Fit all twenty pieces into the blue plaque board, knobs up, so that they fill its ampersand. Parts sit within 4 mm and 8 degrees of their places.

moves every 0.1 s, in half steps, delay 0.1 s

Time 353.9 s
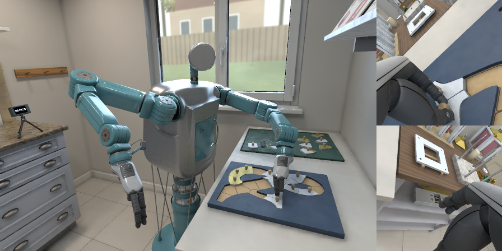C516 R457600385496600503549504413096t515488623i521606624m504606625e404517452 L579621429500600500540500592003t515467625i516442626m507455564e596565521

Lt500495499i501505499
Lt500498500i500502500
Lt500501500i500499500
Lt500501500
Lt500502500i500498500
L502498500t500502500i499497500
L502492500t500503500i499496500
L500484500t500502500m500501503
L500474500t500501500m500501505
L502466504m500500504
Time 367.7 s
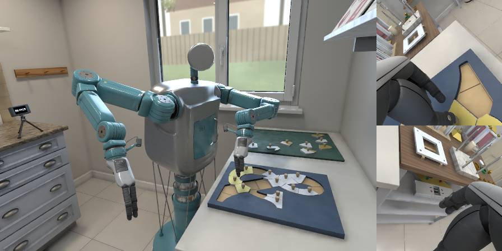C516 R448600396496600503542505409096t515488623i521606624m504606625e401517463 L545608448500600501531499595009t515470625i515436625m507457574e601562526

B479551436
B478555431
B477557428
B477557428
L500500500 B478554431
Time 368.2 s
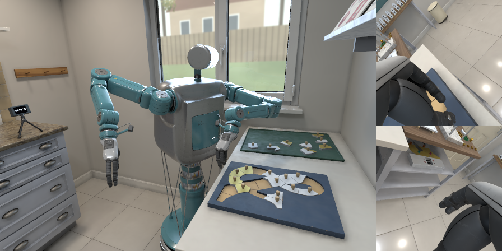C516 R424600442497600504517504402096t515488623i521606624m504606625e396517517 L531608467500600500554500584009t515470625i515436625m507457574e605562528

B480549437
B482543445
B485535455
B489525467
B494514481
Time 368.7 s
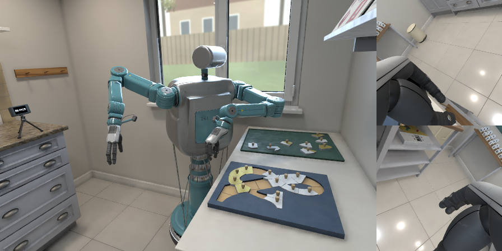C516 R414600484498600504496504400096t515488623i521606624m504606625e403517566 L524607485500600500571500570009t515470625i515436625m507457574e609562528

hold
hold
hold
hold
hold
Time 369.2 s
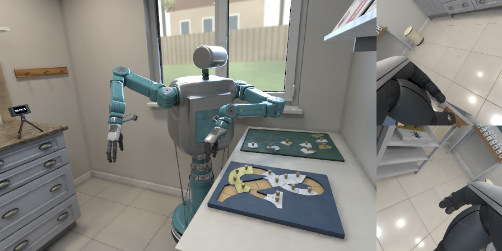C516 R413600487498600505494504400096t515488623i521606624m504606625e404517572 L523608486500600500572500569009t515470625i515436625m507457574e609562528

hold
L506502501
L515506504500502500500
L535510512498506501500
L557512519500510500500
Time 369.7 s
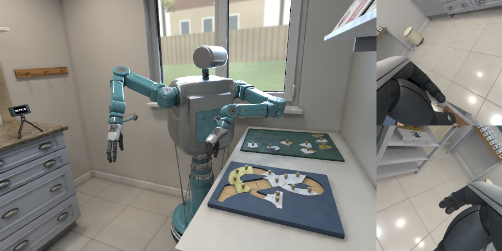C516 R413600487498600505494504400096t515488623i521606624m504606625e404517572 L526608487500600500573500568009t515470625i515436625m507457574e611562529

L581512527500514500500
L595510532500518500500
L600506533500518500500
L602502532502518499500
L602502532502518499500e569482572
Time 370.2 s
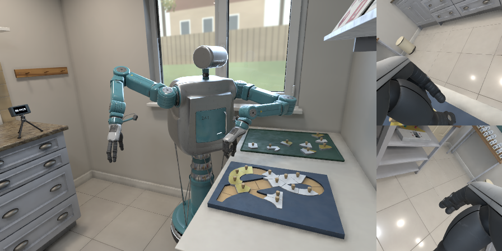C516 R413600487498600505494504400096t515488623i521606624m504606625e405517572 L549611495500600499582501557009t515470625i515436625m507457574e630563542

L600500533502518499500e562482576
L603500534502520499500e553488578
L603500534500520500500e544490579
L602502532500518500500
L602500532502518499500
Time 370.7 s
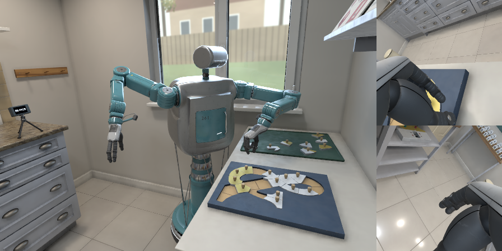C516 R413600487498600505494504400096t515488623i521606624m504606625e405517572 L577611504500600499591501542009t515470625i515436625m507457574e646559563

L602500532502520499500
L600500533502520499500
L601502535502518499500
L603500534500518500500
L602500532500518500500e508488540
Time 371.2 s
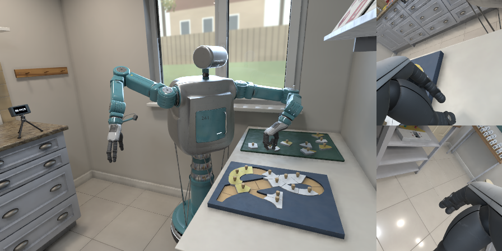C516 R413600487498600505494504400096t515488623i521606624m504606625e404517572 L604611513500600500597500526009t515470625i515436625m507457574e652558581

L602500532501520497500e506486530
L602500532501520497500e504490524
L602502532500518500500e502494518
L602500532500518500500
L603500534501518497500
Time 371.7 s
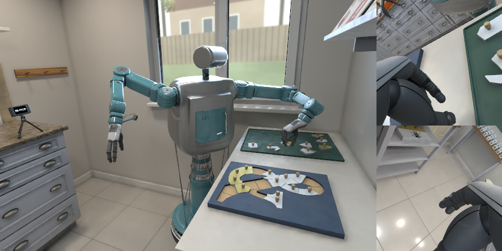C516 R413600487498600505494504400096t515488623i521606624m504606625e405517572 L632611522499600499600501509009t515470625i515436625m507457574e653556590

L600504533501518497500
L598506530502518499500
L586510526502516499500
L568510521501514497500
L543510514
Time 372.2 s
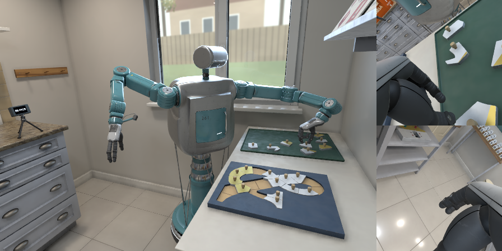C516 R413600487498600505494504400096t515488623i521606624m504606625e405517572 L657612530499600500600501494009t515470625i515436625m507457574e653556588

L522506507501504497500
L508504502
hold
hold
hold
hold
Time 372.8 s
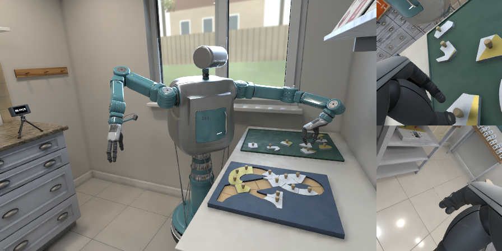C516 R413600487498600505494504400096t515488623i521606624m504606625e405517572 L662613532500600500600500491009t515470625i515436625m507457574e653556586

L500514500
L499528503
L499534503e499506496
L500530500
L500524500
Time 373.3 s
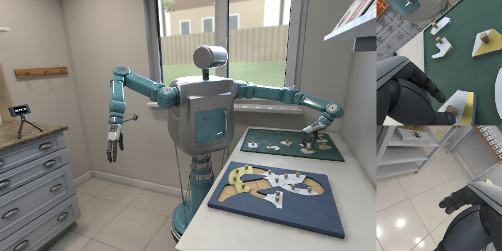C516 R413600487498600505494504400096t515488623i521606624m504606625e405517572 L662619532500600500600500491009t515470625i515436625m507457574e653558586

L500520500t500496499i500502500
L500514500t500494499i500504500
Lt500494500
Li500504500
L500500500t500501500i500501500
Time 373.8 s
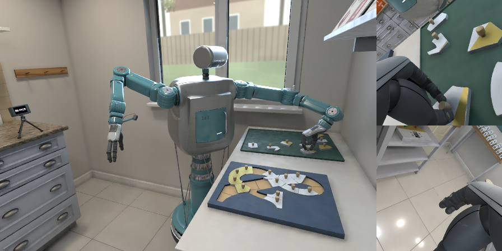C516 R413600487498600505494504400096t515488623i521606624m504606625e405517572 L662622532500600500600500491003t515465624i515439625m507457574e652559585

Lt501497498i501505498m500500499
Lt501495498i501506498m500500497
Lt501493498
L500498500m500500497
L500490500m500500497
L500480500i501505499m500500497
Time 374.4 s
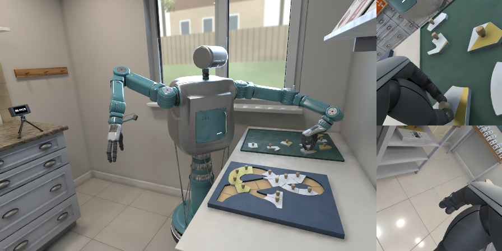C516 R413600487498600505494504400096t515488623i521606624m504606625e405517572 L662622532500600500600500491002t515465624i516440625m507456571e652559585

L497466499m500500497
L496458498501498502500
L488456493501490502500m500500497
L478460486500484500500
L466474479500476500500
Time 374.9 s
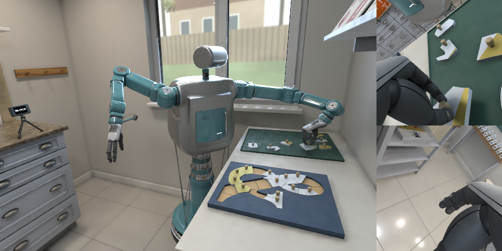C516 R413600487498600505494504400096t515488623i521606624m504606625e405517572 L660613531500600500600500494002t515465624i516440625m507456567e653556587

L457488473500468500500
L454496471500464500500
L451500471500464500500e501492523
L450500469498464501500
L451500471498462501500
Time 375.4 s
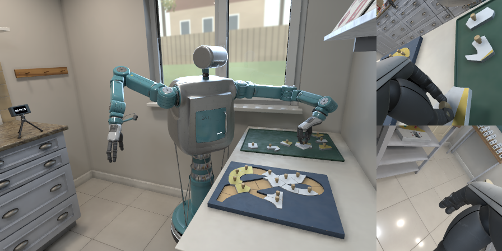C516 R413600487498600505494504400096t515488623i521606624m504606625e404517572 L649610525501600500598499522002t515465624i516440625m507456565e654555593

L451500471499462503500
L451500471499464503500
L451500471500464500500
L451500471500462500500
L450498469498462501500
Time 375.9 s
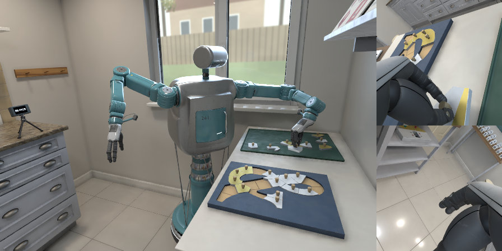C516 R413600487498600505494504400096t515488623i521606624m504606625e404517572 L636610516500600500584500554002t515465624i516440625m507456565e654554596

L451500468498464501500
L452500470500464500500
L451498471500462500500
L450498469498462501500e500496478
L450500469498462501500e500496476
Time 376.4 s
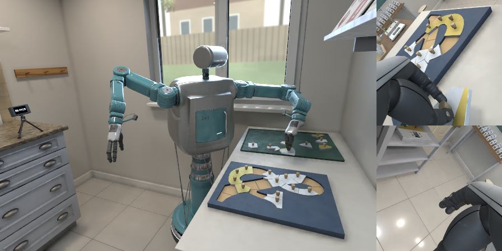C516 R413600487498600505494504400096t515488623i521606624m504606625e404517572 L623610508500600500561500579002t515465624i516440625m507456565e654554595

L451500471500462500500
L451500471501462502500
L451500471501464502500
L451500471500464500500
L451500468500462500500
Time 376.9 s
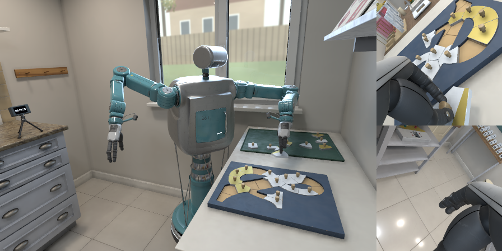C516 R413600487498600505494504400096t515488623i521606624m504606625e405517572 L609610500500600500531500595002t515465624i516440625m507456565e653555585

L451500468498460501500
L450498469498462501500
L450498469500462500500
L450500469500462500500e466512422
L451500471499462498500
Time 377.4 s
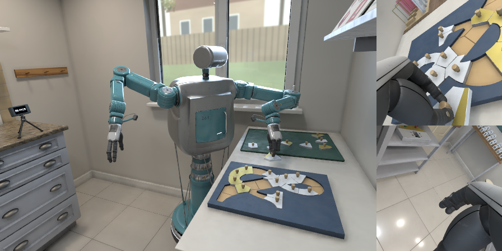C516 R413600487498600505494504400096t515488623i521606624m504606625e405517572 L596610492500600500496500600002t515465624i516440625m507456565e647560568

L451500471499464498500
L451502471500464500500
L454506471500466500500
L457512473500468500500
L466520479500476500500
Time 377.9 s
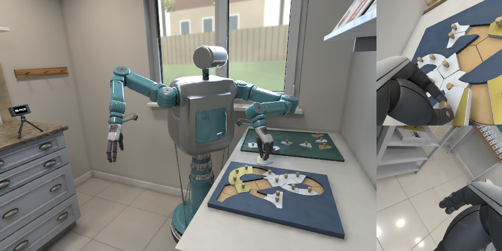C516 R413600487498600505494504400096t515488623i521606624m504606625e405517572 L583610483500600500463500593002t515465624i516440625m507456565e635564548

L478524486500484500500
L489522495500492500500
L496516498e495502496
L500508500
hold
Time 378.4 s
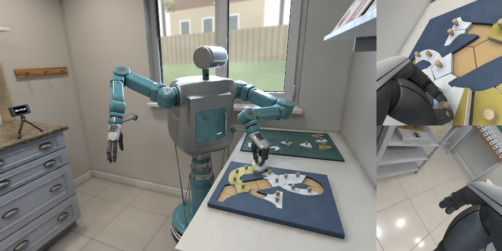C516 R413600487498600505494504400096t515488623i521606624m504606625e405517572 L577616480500600500450500587002t515465624i516440625m507456565e627568541

hold
L500502500496498498500
L500504500495498496500
L501506502495500493500
L501506502495500493500
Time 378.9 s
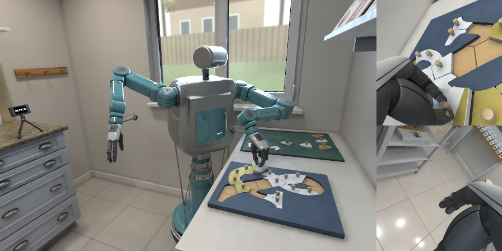C516 R413600487498600505494504400096t515488623i521606624m504606625e405517572 L577616480501600498450502586002t515465624i516440625m507456565e627568541

L500508500
L500508500
L500510500
L500510500
L500510500
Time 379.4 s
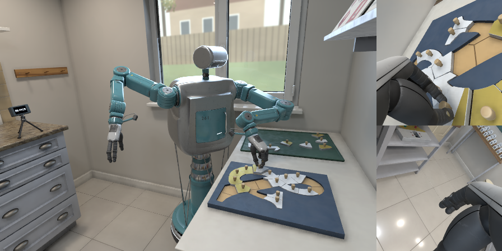C516 R413600487498600505494504400096t515488623i521606624m504606625e405517572 L578618480504600496450506586002t515465624i516440625m507456565e626569541

L500510500
L500508500
L500506500
L500504500
hold
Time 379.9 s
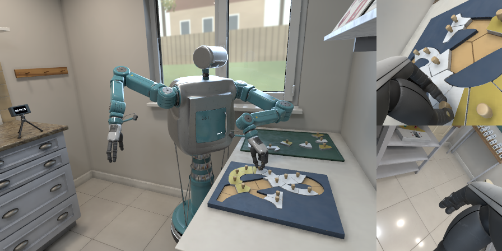C516 R413600487498600505494504400096t515488623i521606624m504606625e405517572 L578621480504600496450506586002t515465624i516440625m507456565e626571542

hold
L500502500501500502500t500498499i500503499
L502500499503500505500t500501500i500501500
L502500499506500505500i500499500
L502500499506500505500t500501500i500498500
L500492500t500502500i500497500
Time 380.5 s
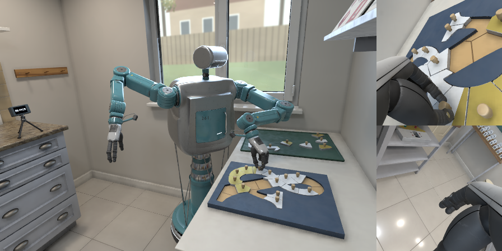C516 R413600487498600505494504400096t515488623i521606624m504606625e405517572 L578621480502600498450502586003t515466624i516439626m507456565e627571542

L500484500
L500474500t500502500m500500502
L504466502500498500500t500502500
L514466510500494500500i499500500m500502504e512478504
L529470521500488500500m500502504
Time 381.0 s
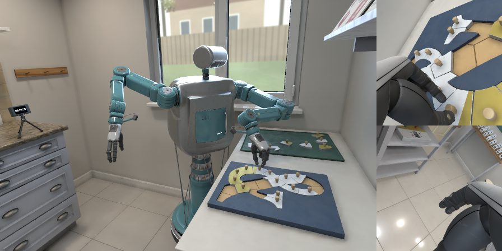C516 R413600487498600505494504400096t515488623i521606624m504606625e405517572 L578616480500600500449500586007t515468624i516436626m507456567e627568542

L551480535500480500500t500501501m500501504
L569490547501472502500
L580498557501468502500t500501500m499500502
L585500560502466499500m499499502e545494559
L586500562502464499500e545490562
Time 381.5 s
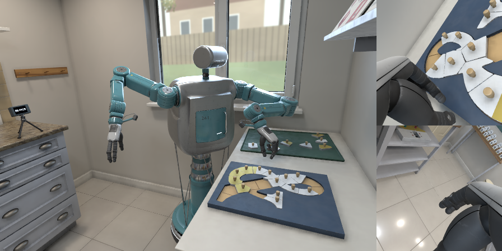C516 R413600487498600505494504400096t515488623i521606624m504606625e404517572 L593611491499600500433500574008t515470625i515436626m507458572e636566551

L586500562500464500500e541492567
L586502562500464500500m500499501e539494571
L588500561502464499500m500499501
L588500561502464499500m500499501
L588500561502464499500
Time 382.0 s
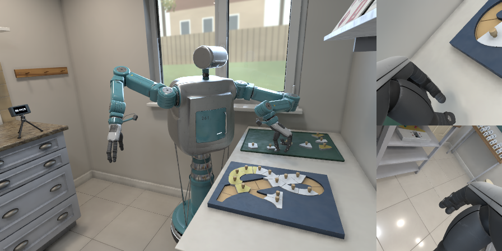C516 R413600487498600505494504400096t515488623i521606624m504606625e405517572 L616611507499600500412500548009t515470624i515436626m506457573e648564570

L586500562502466499500
L586500562500466500500
L588500561500464500500e512474574
L588500561502464499500e509472569
L586500562502464499500e505474567
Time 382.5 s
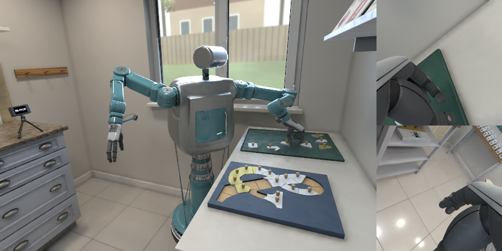C516 R413600487498600505494504400096t515488623i521606624m504606625e405517572 L640611524500600500401500517009t515470624i515436626m506457574e653560591

L586500562500464500500
L586500562499466498500
L586500562501466497500
L588500561500464500500
L588500561500464500500
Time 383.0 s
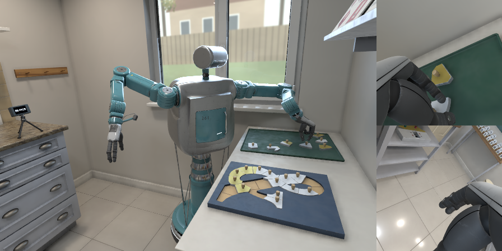C516 R413600487498600505494504400096t515488623i521606624m504606625e405517572 L663611541500600500401500484009t515470624i515436626m506457574e653553608

L586500562502464499500
L585500560502466499500
L585502560500466500500
L584504559499466498500
L572506552499470498500
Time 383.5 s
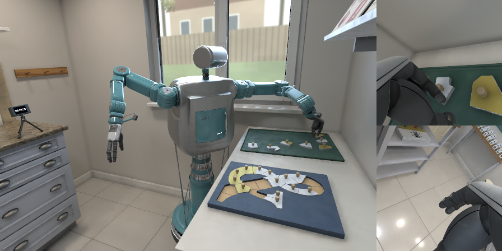C516 R413600487498600505494504400096t515488623i521606624m504606625e405517572 L687611558499600500412500452009t515470624i515436626m506457574e651550616

L558508543502476499500
L538508527502486499500
L520506511499492498500
L508504504
hold
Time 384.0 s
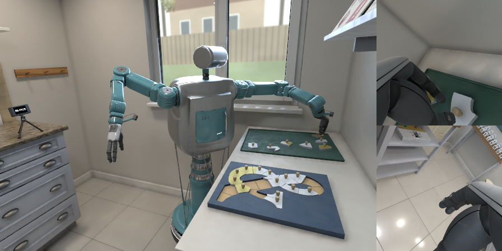C516 R413600487498600505494504400096t515488623i521606624m504606625e405517572 L700613567500600500423500436009t515470624i515436626m506457574e651550617

hold
hold
L498512501
L498526501503500501500
L500532500
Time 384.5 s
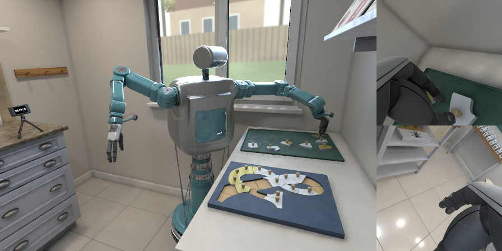C516 R413600487498600505494504400096t515488623i521606624m504606625e405517572 L701615568500600500423500436009t515470624i515436626m506457574e651550617

L500530500
L501524502
L500518500t500498500i500504500
L499512498t501496500i501506500
L500506500t500496500i501506500
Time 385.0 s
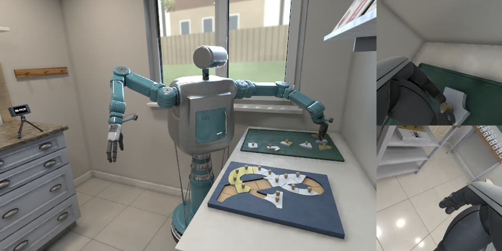C516 R413600487498600505494504400096t515488623i521606624m504606625e405517572 L701622568500600501423500436007t515469624i515438626m506457574e651552615

L500502500t500496500i501506500
Lt500499500i500503499
Lt501496499i501506498m500500499
Lt501494498i501507497m500500497
Lt501492498i501507498
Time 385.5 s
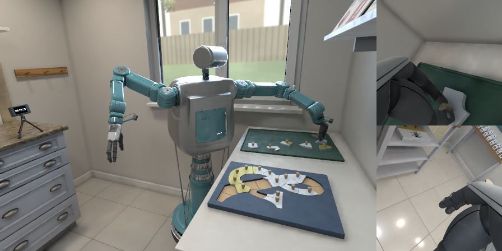C516 R413600487498600505494504400096t515488623i521606624m504606625e405517572 L701622568500600501423500436003t515467624i516443626m506456573e651552615

Lm500500497
L500490500m500500497
L500480500t500493498i501507498m500500497
L499466498500502500500
L497456495500504500500m500500497
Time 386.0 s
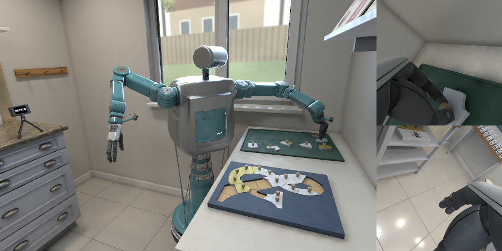C516 R413600487498600505494504400096t515488623i521606624m504606625e405517572 L700619568500600501423500436003t515467624i516443626m506456569e651552615

L490456485500508500500
L481462469500516500500
L472474452500526500500m500499498
L463488438500534500500
L459496433500536500500
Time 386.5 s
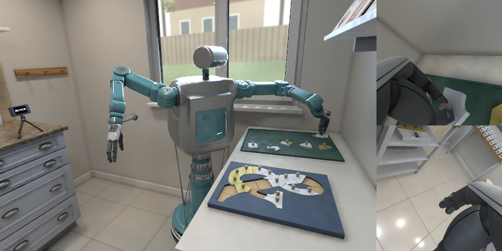C516 R413600487498600505494504400096t515488623i521606624m504606625e405517572 L695610560500600501414501449003t515467624i516442626m506455566e651550616

L460500431498538501500
L459500429498538501500e506502477
L457500430500538500500
L456500428500538500500
L457502430500538500500
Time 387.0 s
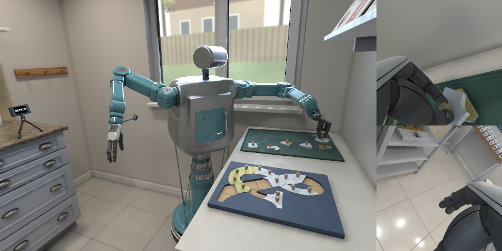C516 R413600487498600505494504400096t515488623i521606624m504606625e405517572 L684610541500600501402501482003t515467624i516442626m506455565e653552610

L460500431500540500500
L458500432500540500500
L457500430498538501500
L457500430498538501500
L459500429500538500500
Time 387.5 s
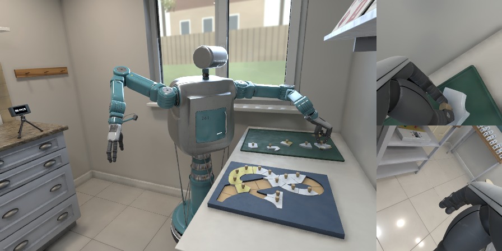C516 R413600487498600505494504400096t515488623i521606624m504606625e405517572 L673610522500600500402500519003t515467624i516442626m506455565e653555601

L459500429500538500500
L457500430500538500500
L458498432498538501500
L458498432498538501500e496502459
L457500430498538501500e494500456
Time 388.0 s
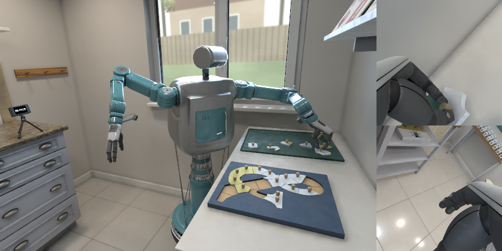C516 R413600487498600505494504400096t515488623i521606624m504606625e405517572 L661610503500600500415500552003t515467624i516442626m506455565e653558589

L457500430500538500500
L457500430500538500500
L459500429500538500500
L460500431498538501500
L458500432498538501500
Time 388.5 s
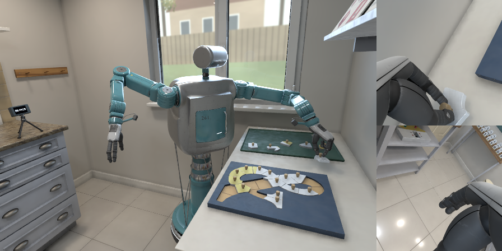C516 R413600487498600505494504400096t515488623i521606624m504606625e404517572 L650610484500600501438500579003t515467624i516442626m506455565e650560576

L457500430497538499500
L457498430499538498500
L457498430500538500500
L458500432500540500500e472496442
L458502432498540501500e468492439
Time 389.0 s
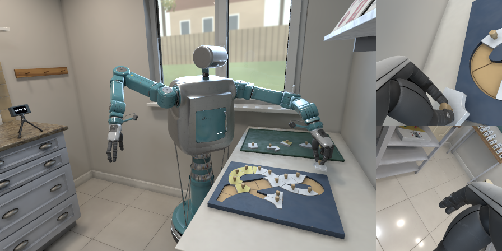C516 R413600487498600505494504400096t515488623i521606624m504606625e404517572 L638610465500600500470500595003t515467624i516442626m506455565e644561561

L459500429498538501500e459496436
L457500430499538498500
L460506435499536498500
L465512442500532500500
L474520455500526500500
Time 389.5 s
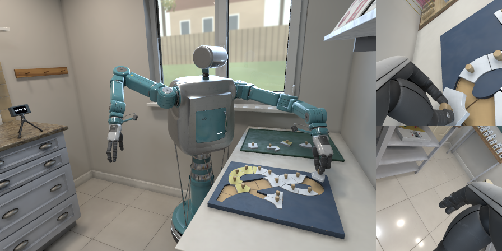C516 R413600487498600505494504400096t515488623i521606624m504606625e405517572 L627611446500600500505500600003t515467624i516442626m506455565e632560544

L481524469499518498500
L491522484t502494498
L498516494
L502508499
L501504502500502500500
